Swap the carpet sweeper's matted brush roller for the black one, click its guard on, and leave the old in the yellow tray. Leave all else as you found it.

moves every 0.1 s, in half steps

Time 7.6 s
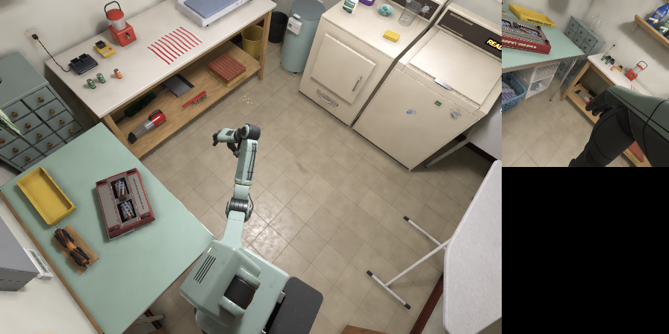C563 R491801429500600500415500552115t519487648i527625649m505626650r484626645e508779340

R500502500
B496500500
B486500500
B473500500
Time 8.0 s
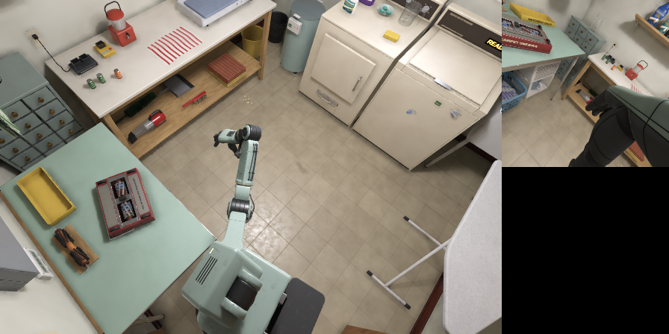C563 R494802427501600500415501552115t519487648i527625649m505626650r484626645e510779339

B461500501
B453500501
B450500501
B451500500
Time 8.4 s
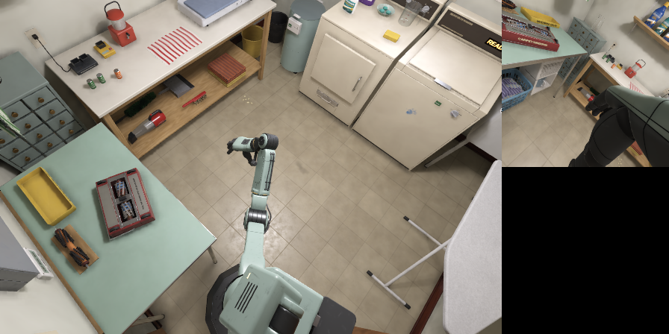C563 R513801416500600500415500552115t519487648i527625649m505626650r484626645e527779328

B456500500
B464500501
B475500501
B488500500
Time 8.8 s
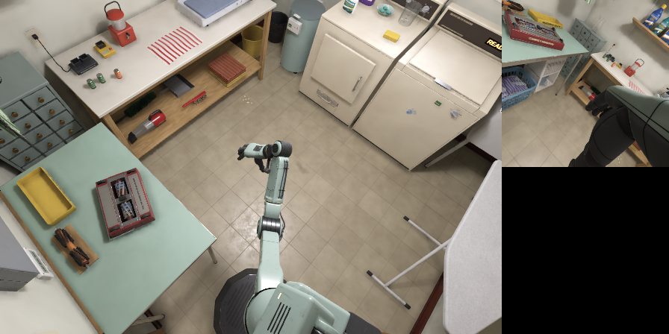C563 R525801408500600500415500552115t519487648i527625649m505626650r484626645e541779320

B498500498
B501500493
B501500487
B500500481
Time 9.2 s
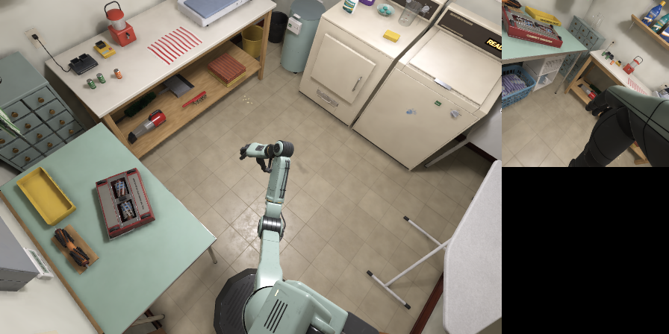C563 R528801409500600500416500554115t519487648i527625649m505626650r484626645e543779320

B500500475
R503500498 B500500470
R500502500 B500500466
B500500461
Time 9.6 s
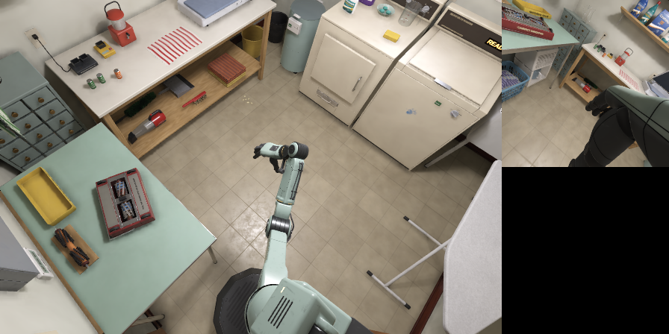C563 R546801410500600500422500562115t519487648i527625649m505626650r484626645e551779320

B500500456
B500500452
B500500448
R500502500 B500500444
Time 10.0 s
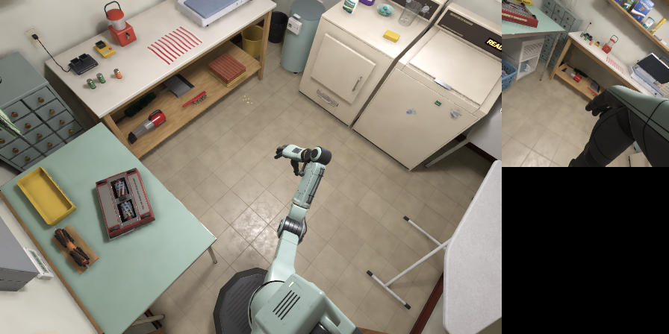C563 R574801407500600500432500574115t519487648i527625649m505626650r484626645e564779318

B500500441
B500500439
B500500437
R501502498 B500500434
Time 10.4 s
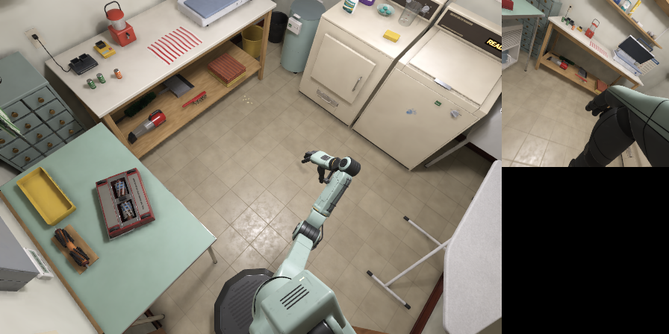C563 R607801399500600500448500585115t519487648i527625649m505626650r484626645e580779313

B500500433
B500500432
B500500432
R500500500 B500500432
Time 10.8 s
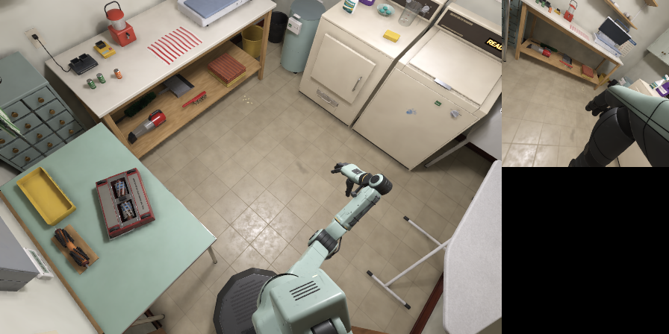C563 R642801382500600500467500594115t519487648i527625649m505626650r484626645e596779304

B500500432
B500500433
B500500435
B500500437
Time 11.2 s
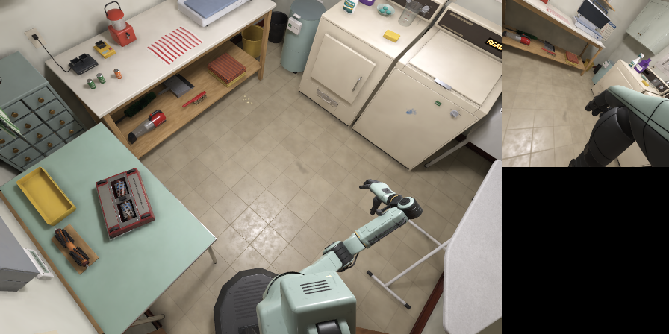C563 R671801359500600500487500599115t519487648i527625649m505626650r484626645e611779292

B500500439
B500500441
B500500444
B500500449
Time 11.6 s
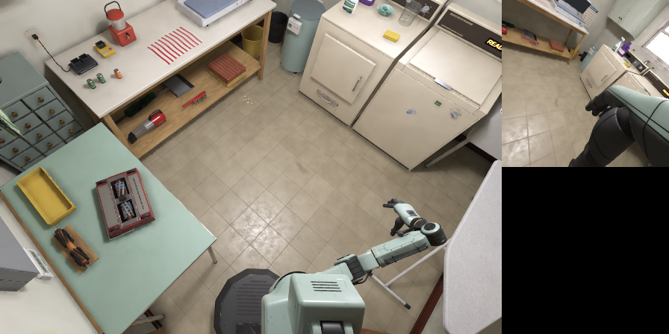C563 R692801335500600500505500600115t519487648i527625649m505626650r484626645e621779279

B500500453
R498502502 B500500457
B500500461
B500500466
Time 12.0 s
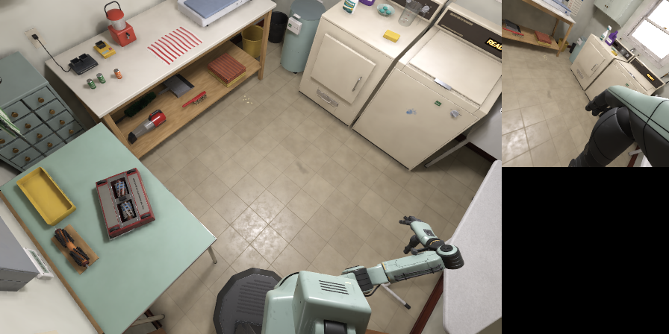C563 R704801315500600500518500598115t519487648i527625649m505626650r484626645e626779269

B500500471
B500500477
R498502502 B500500482
R497502503 B500500488
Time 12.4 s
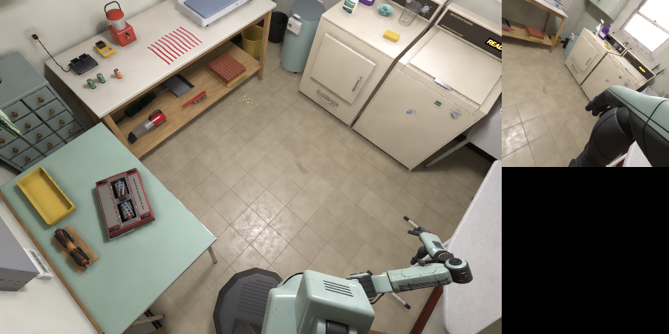C563 R709801304500600500525500597115t519487648i527625649m505626650r484626645e629779262

B500500493
hold
B500500499
B500500498
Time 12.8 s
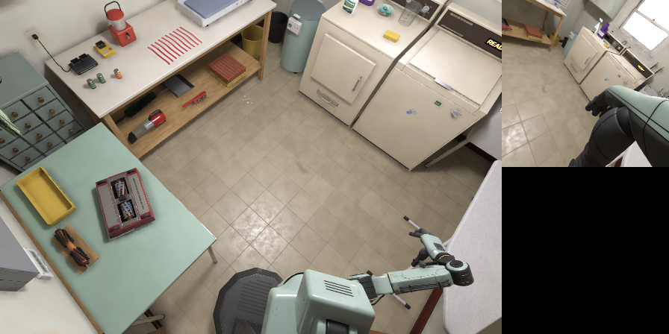C563 R709801303500600500525500597115t519487648i527625649m505626650r484626645e629780261

B500500495
B500500493
B500500492
B500500491
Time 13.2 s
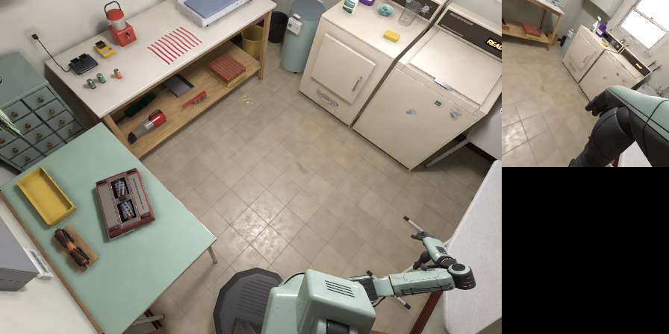C563 R711801299500600500527500596115t519487648i527625649m505626650r484626645e630780260

B500500489
B500500488
B500500487
B500500486
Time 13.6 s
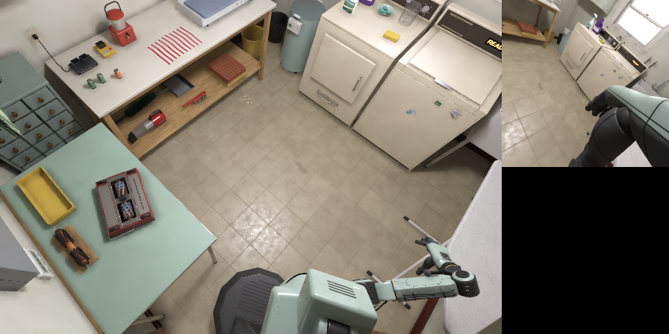C563 R713801293500600500531500595115t519487648i527625649m505626650r484626645e631780257

B500500485
B500500484
B500500483
B500500483
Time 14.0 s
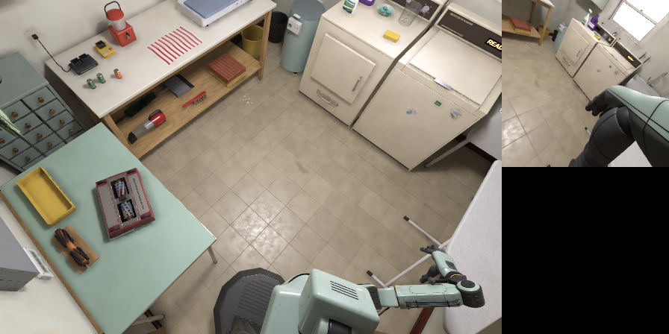C563 R716801285500600500536500593115t519487648i527625649m505626650r484626645e632780252

B500500483
B500500483
B500500483
B500500483
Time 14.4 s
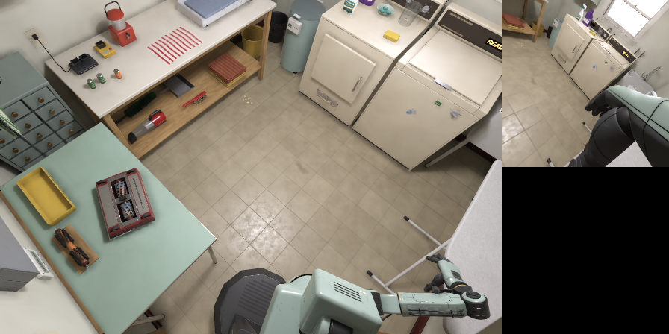C563 R719801275500600500541500591115t519487648i527625649m505626650r484626645e633780248

B500500484
B500500484
B500500485
B500500486
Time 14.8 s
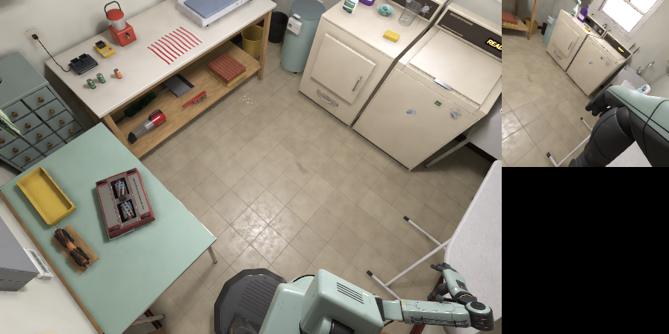C563 R721801267500600500545500589115t519487648i527625649m505626650r484626645e634780244

B500500487
B500500487
B500500489
B500500491
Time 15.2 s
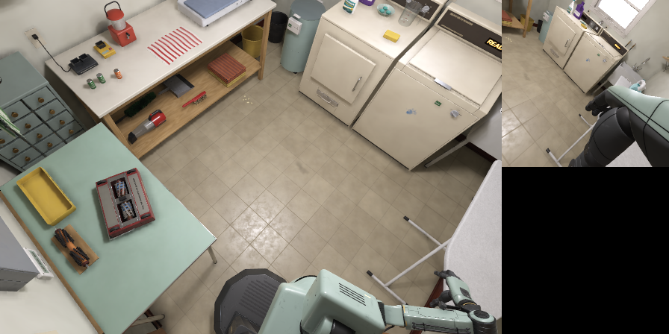C563 R722801261500600500548500588115t519487648i527625649m505626650r484626645e634780240

B500500492
B500500493
B500500495
B500500497
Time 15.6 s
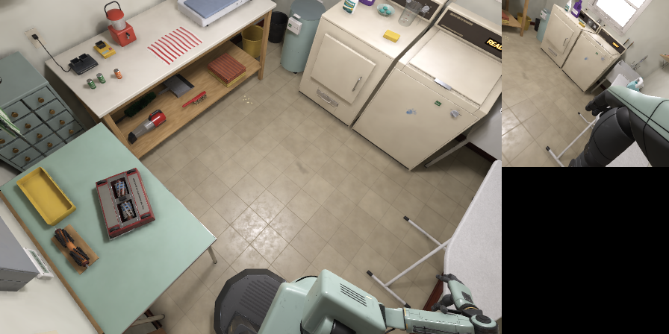C563 R723801257500600500550500587115t519487648i527625649m505626650r484626645e634780238

hold
B500500499
B500500498
B500500497
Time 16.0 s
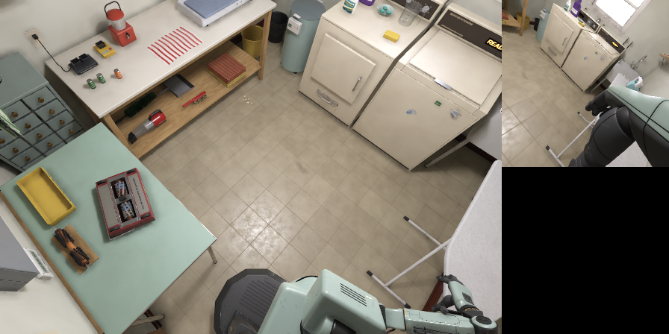C563 R723801256500600500550500586115t519487648i527625649m505626650r484626645e634780238

B500500495
B500500494
B500500493
B500500492
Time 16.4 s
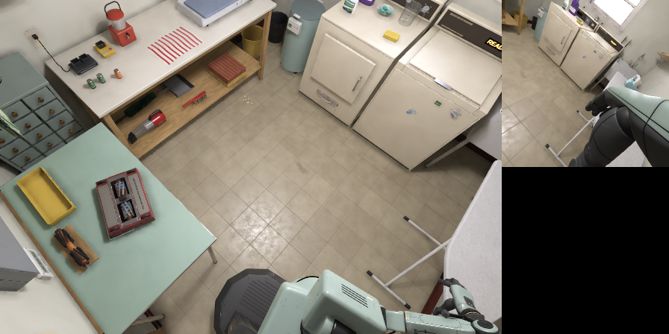C563 R723801253500600500552500585115t519487648i527625649m505626650r484626645e634780236

B500500492
B500500492
B500500493
B500500494
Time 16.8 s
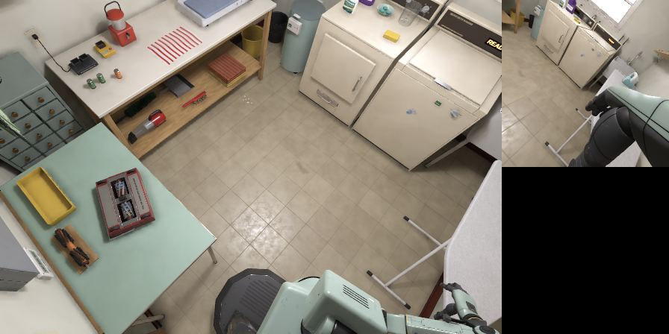C563 R724801249500600500554500584115t519487648i527625649m505626650r484626645e635780234

B500500495
B500500496
B500500497
hold
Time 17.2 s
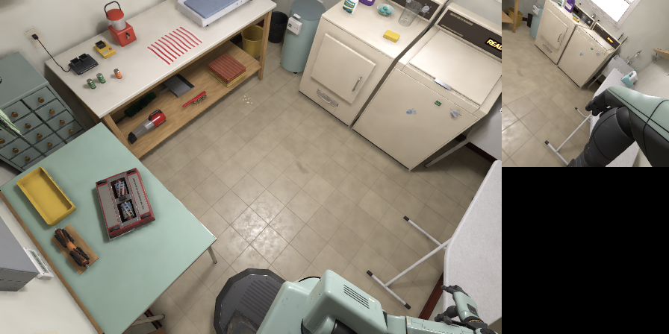C563 R724801247500600500555500584115t519487648i527625649m505626650r484626645e635780233

hold
hold
hold
B502500502
B505500505
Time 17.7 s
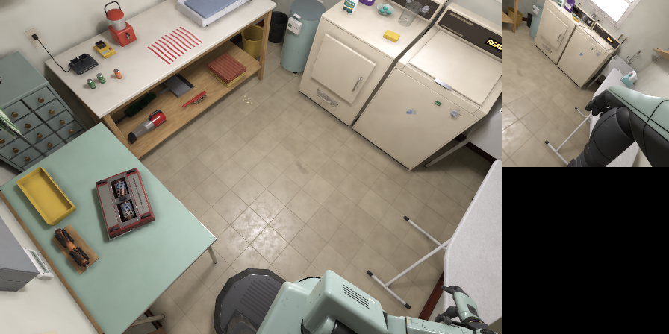C563 R724801247500600500555500584115t519487648i527625649m505626650r484626645e635780233

B509500510
B512500514
B516500517
B520500521
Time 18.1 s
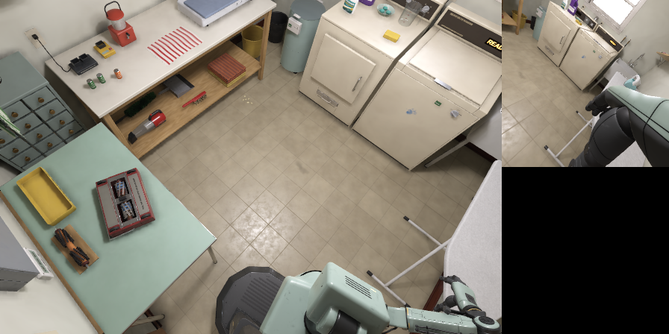C563 R726801258500600500552500586115t519487648i527625649m505626650r484626645e637780241

R499502503 B523501525
B526501528
B529501530
B533501533
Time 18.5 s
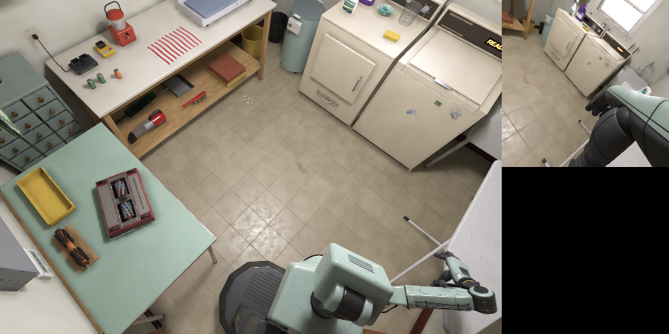C563 R729801284500600500544500590115t519487648i527625649m505626650r484626645e642780259

B536501538
B539501541
R500502504 B542502544
B544502547
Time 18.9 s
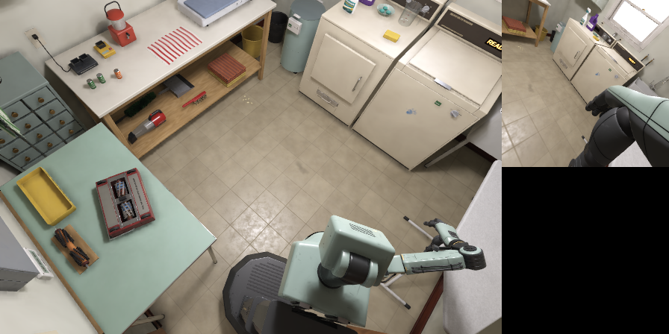C563 R729801322500600500532500595115t519487648i527625649m505626650r484626645e646780286

B547502549
B549503552
B552503555
B554503555
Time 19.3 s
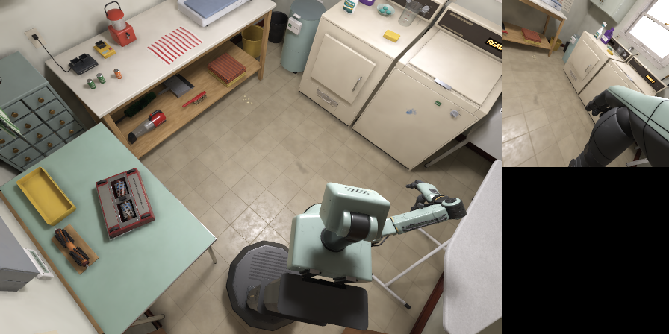C563 R723801370500600500516500599115t519487648i527625649m505626650r484626645e647780321

B556503557
B558503561
B560504562
B561504564
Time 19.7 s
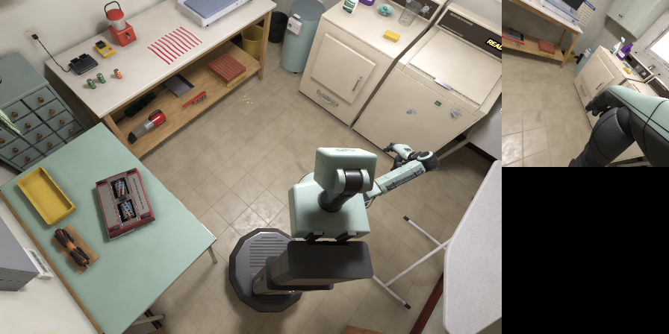C563 R706801424500600500498500600115t519487648i527625649m505626650r484626645e640780361

B562504564
B564504566
B564505567
B565505568
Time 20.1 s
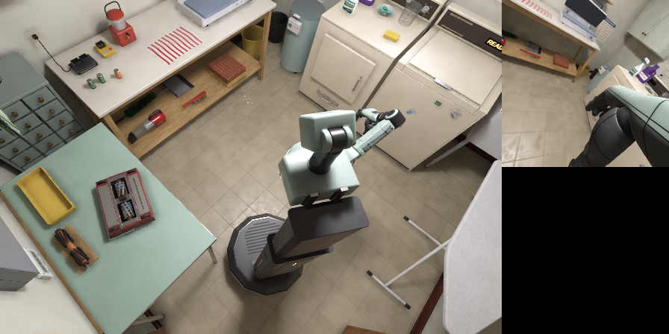C563 R675801478500600500477500597115t519487648i527625649m505626650r484626645e624780403

R496500501 B566505567
B566505567
B566505568
B566505568
